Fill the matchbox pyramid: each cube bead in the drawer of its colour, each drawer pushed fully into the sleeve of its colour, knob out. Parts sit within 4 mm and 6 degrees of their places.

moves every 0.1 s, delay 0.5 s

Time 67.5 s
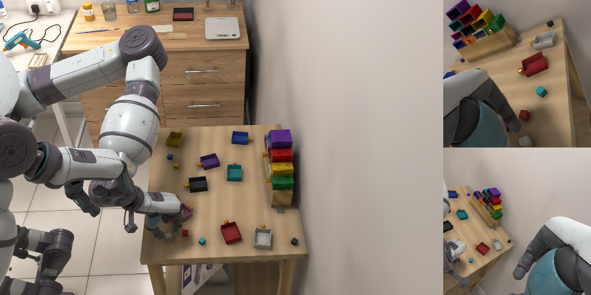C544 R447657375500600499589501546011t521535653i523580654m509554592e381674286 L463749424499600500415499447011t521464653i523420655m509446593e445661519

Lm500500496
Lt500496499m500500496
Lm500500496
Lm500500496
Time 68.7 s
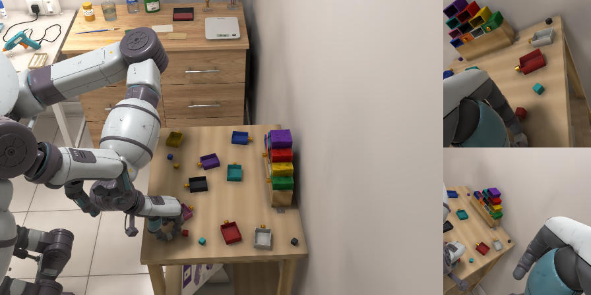C544 R447657375500600499589501546011t521535653i523580654m509554592e381674286 L463751424500600500415500447002t521458652i524426654m509446582e445662519

L553496498499535500500e495512535
L555498498499537500500e496517534
L555500498499537500500e498521528
L552501498498535499500e500522519
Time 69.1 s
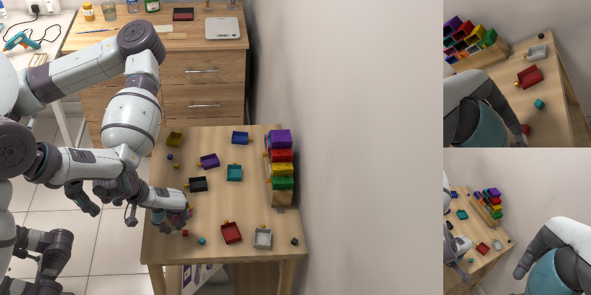C544 R447657375500600499589501546011t521535653i523580654m509554592e381674286 L469743424500600500408500460002t521458652i524426654m509445581e443658524

L548504498498533499500e501516510
L545504498498531500500e503515504
L543502498498528500500e506521498
L540504498498527499500e509531494
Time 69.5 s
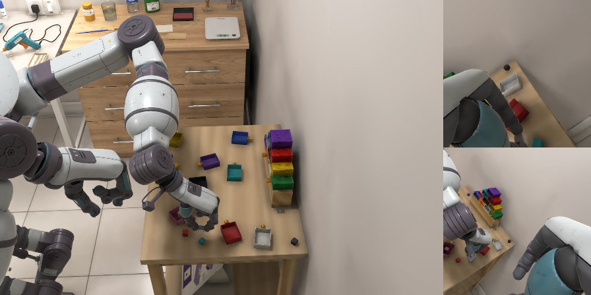C544 R447657375500600499589501546011t521535653i523580654m509554592e381674286 L490741423499600501400499508002t521458652i524426654m509445581e441662536

L538505498498525499500e510532489
L535504498498523499500
L525505498499517500500
L516503499500511500500
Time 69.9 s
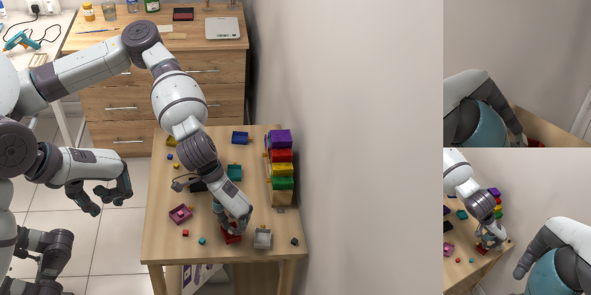C544 R447657375500600499589501546011t521535653i523580654m509554592e381674286 L510742422499600501416498554002t521458652i524426654m509445581e442668540

L506501499500505499500
hold
L500499501
hold
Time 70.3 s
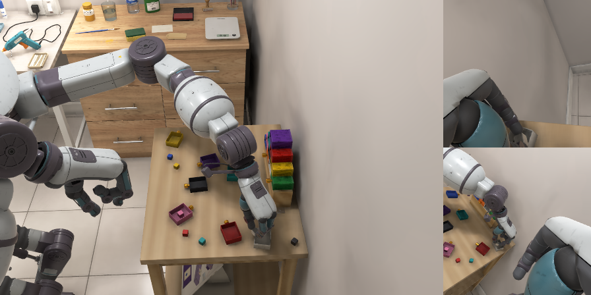C544 R447657375500600499589501546011t521535653i523580654m509554592e381674286 L526743422500600500441500581002t521458652i524426654m509445581e446681536

L500501500
L500503500
L500506500
L500509501
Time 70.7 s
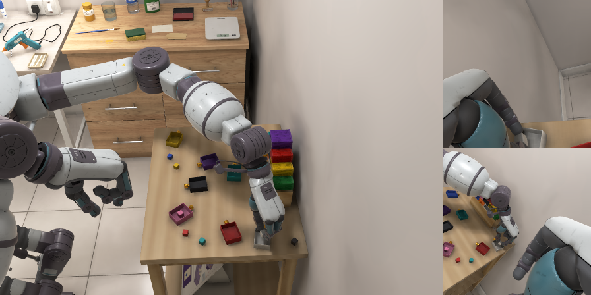C544 R447657375500600499589501546011t521535653i523580654m509554592e381674286 L530744421500600500449500586002t521458652i524426654m509445581e447686533

L500511501t501497499i500503499
L500510500t500499500i500501500
L500507500t500501500i500499500
L500503500501500500500
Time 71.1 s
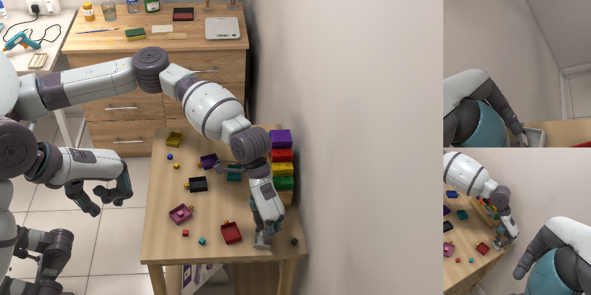C544 R447657375500600499589501546011t521535653i523580654m509554592e381674286 L530744421500600500449500586002t521458652i524426654m509445581e447686533

L500501500t500501500i500499500
hold
hold
hold
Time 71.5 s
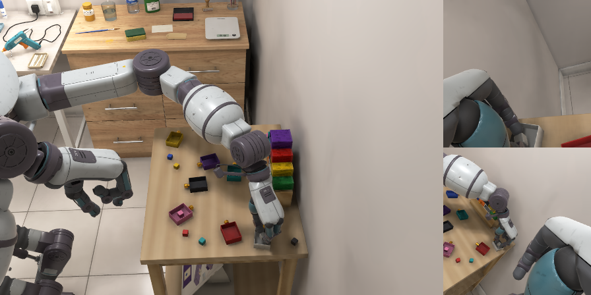C544 R447657375500600499589501546011t521535653i523580654m509554592e381674286 L530748422500600500449500586003t521459652i524425654m509445581e447688533

hold
hold
L500499500t500502500i500498500
L500498500
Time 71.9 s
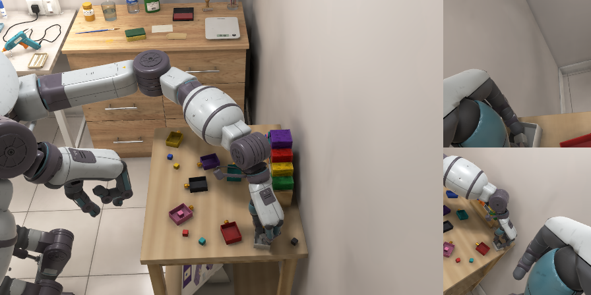C544 R447657375500600499589501546011t521535653i523580654m509554592e381674286 L530749422500600500449500586005t521460653i524424655m509445581e447688533

Lm500500502
Lt500501500i499498500m500501504
Lt500501500m500501506
Lm500500506
Lm500500503
Lt500502501m500500502
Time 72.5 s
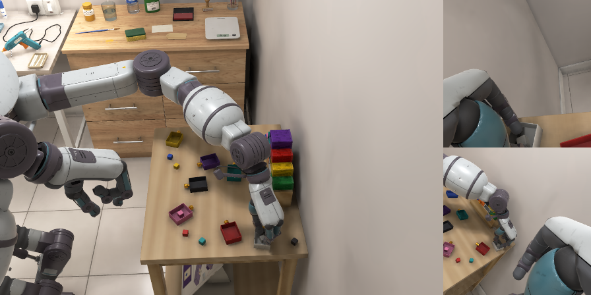C544 R447657375500600499589501546011t521535653i523580654m509554592e381674286 L530749422500600500449500586007t521461653i524423655m509445581e447688533

Lm500500501
Li500498501
Lt501503501
Lt500500501i500500501m500499504
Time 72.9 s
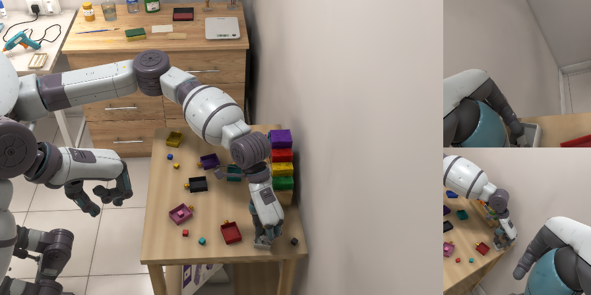C544 R447657375500600499589501546011t521535653i523580654m509554592e381674286 L530749422500600500449500586007t521462652i523422654m509446587e447688533

Lt500497500i500504500
Li500504499m500500502
Lt500492498i501508498m500500497
Lt501489497i502510497m500501496
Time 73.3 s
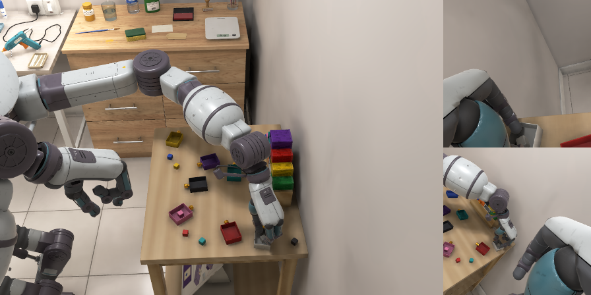C544 R447657375500600499589501546011t521535653i523580654m509554592e381674286 L530749422500600500449500586008t521462653i523422655m509446589e447688533

Lt500500501i500499501m500500501
Lt500502501i500497501
Lt499505502i499494502
hold
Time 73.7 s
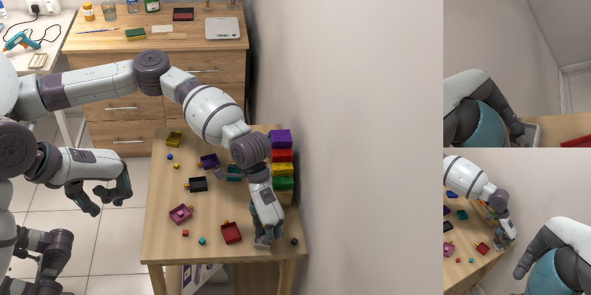C544 R447657375500600499589501546011t521535653i523580654m509554592e381674286 L530749422500600500449500586005t521460653i524424655m509445593e447688533

Lt500499500i499500500
L500502500499498500500t500496499i500502499e499496502
L501503500499495500500t500498500i500502500
L501502500500493500500
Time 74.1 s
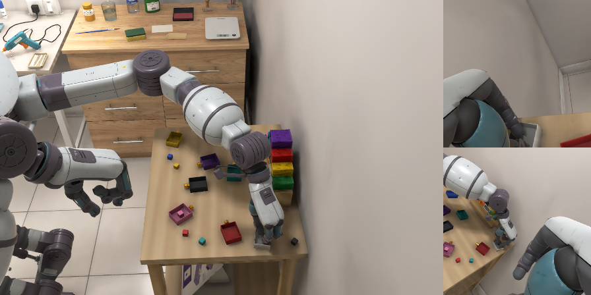C544 R447657375500600499589501546011t521535653i523580654m509554592e381674286 L530749422500600500449500586000t522456653i524428654m509446592e447688533

L501502500500493500500t500499500
Lm500500498
L500501500500500500500i500499499
L500501501500509500500
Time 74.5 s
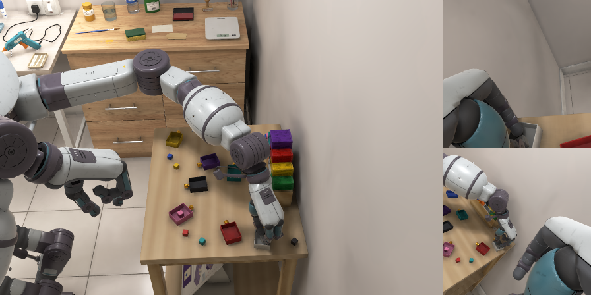C544 R447657375500600499589501546011t521535653i523580654m509554592e381674286 L530749422500600500447500585000t521455653i524427654m509446593e447688533

L500501500500520500500i500499500
L500501499500530500500e505540486
L499500499500535501500i500501500m500500499e506547475
L499502500500533501500
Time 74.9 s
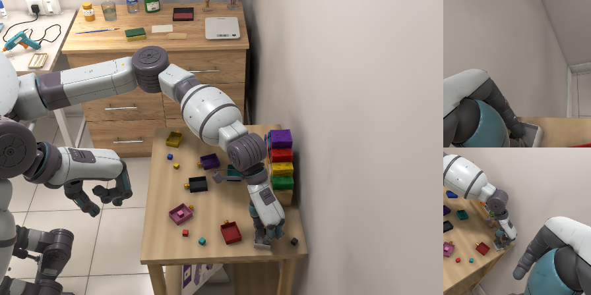C544 R447657375500600499589501546011t521535653i523580654m509554592e381674286 L531749422500600499441500581000t521455653i524427655m509446592e447685533

L500501500500528501500t500499500i500502500
L500500500501518500500m500500499
hold
hold
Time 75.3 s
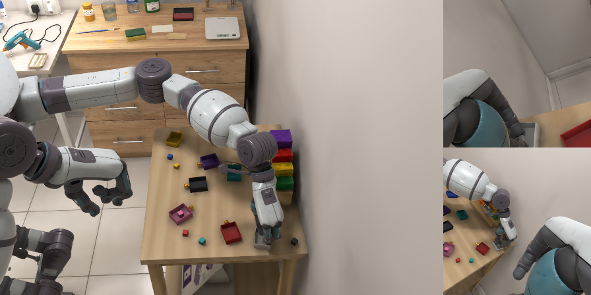C544 R447657375500600499589501546011t521535653i523580654m509554592e381674286 L531749422500600500464501593000t521455653i524426655m509446591e448694531

L500501500500500501500
Li500501500
Lm500500501
L499501500500506500500
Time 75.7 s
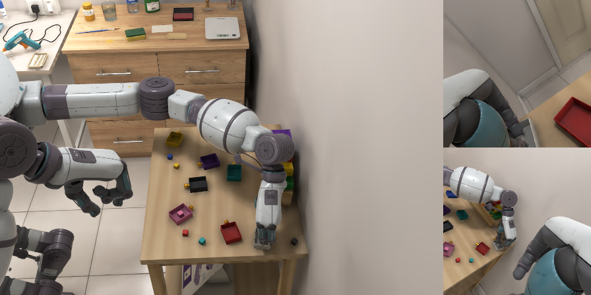C544 R447657375500600499589501546011t521535653i523580654m509554592e381674286 L530749422500600499504501600000t521455653i524427655m509446590e450704520

L498501501500513500500
L498501501501511500500m500500501
L499501500501505500500
hold
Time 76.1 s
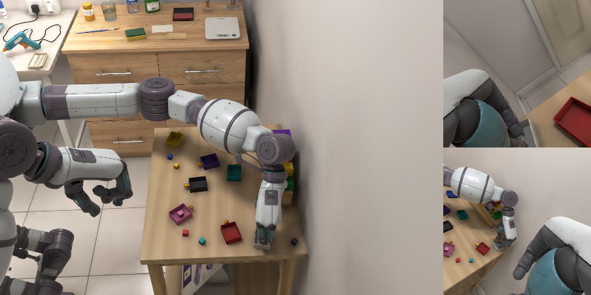C544 R447657375500600499589501546011t521535653i523580654m509554592e381674286 L530749422499600499504501600000t521455653i524427655m509446589e450704519

hold
L500493500t501500500i500500499
L500486502t501500500i500501500
L496480511500500499500t500502500i500499500e498489516
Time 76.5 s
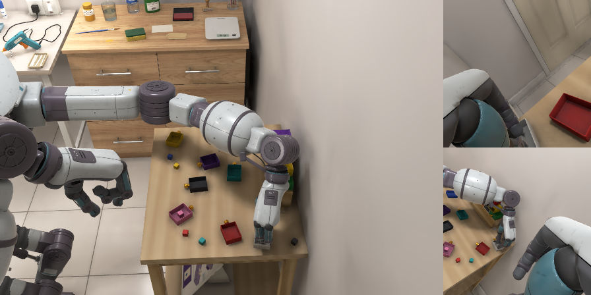C544 R447657375500600499589501546011t521535653i523580654m509554592e381674286 L530749422499600500517500599000t521455653i524427655m509446590e451704515

L491480523500500498500t500505500i500496500m500500501e495490533
L485484539499499497500t500508500i499493500m500500502e491494553
L481490550499499496500t500510500i499490500
L480493556499500496500t500511500i499489500
